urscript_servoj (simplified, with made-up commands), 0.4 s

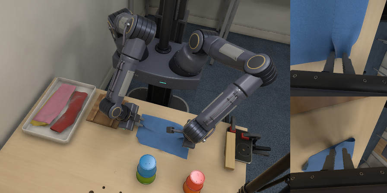R joints -42 74 -46 88 61 75 69, 413 24 27, -42 44 -79, -89 -6 44, 18. L joints 33 58 38 91 -49 79 -56, 411 246 24, -46 -4 -89, -89 -6 46, 18. Torso joints 444. Base. Camera 1049 193 988, -63 -16 -76, -31 95 6
right: servoj([-0.7275, 1.2903, -0.8103, 1.5360, 1.0695, 1.3131, 1.2027])
right: rq_move(214)
left: servoj([0.5800, 1.0096, 0.6626, 1.5838, -0.8521, 1.3862, -0.9785])
left: rq_move(214)
set_torso([0.444])
set_base([0.000, 0.000, 0.0000])

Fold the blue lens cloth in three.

right: servoj([-0.7155, 1.2680, -0.8265, 1.5011, 1.0405, 1.3516, 1.2294])
left: servoj([0.5520, 0.9996, 0.6697, 1.5349, -0.8349, 1.4359, -0.9979])
set_base([0.000, 0.000, 0.0002])
